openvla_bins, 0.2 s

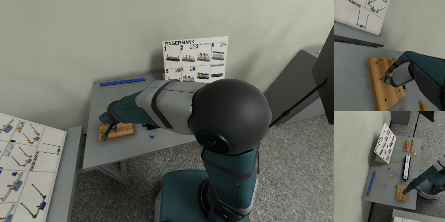R -265 86 634, 0 61 79, -83 -45 34, 0, tips 15 36 124, 16 57 126, 7 44 69. Base. Head 5 53. Camera 1424, 0 -61 -79

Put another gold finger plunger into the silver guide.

133 119 116 128 129 129 0 128 128 128 128 128 128 128 128 127 128 128 128 128 128
